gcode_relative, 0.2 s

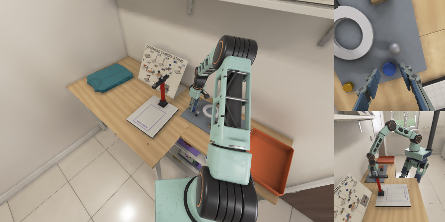R 600 -97 48, 0 0 -100, -70 71 0, 51. Base. Camera -4 130 753, 63 -4 -78, -6 -100 0

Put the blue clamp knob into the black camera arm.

G91 G1 X-0.2 Y-0.2 Z-10.5
